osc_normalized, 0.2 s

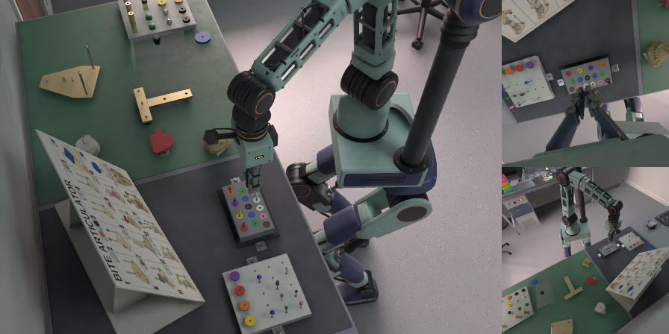R 325 277 134, 0 1 -100, 30 -95 -1, 6. Base. Camera 325 976 1138, 0 -60 -80, -100 1 -1

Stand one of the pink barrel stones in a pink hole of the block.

[0.016, -0.196, -0.075, 0.000, 0.000, 0.000, 0.94, 0.000, 0.000, 0.000]
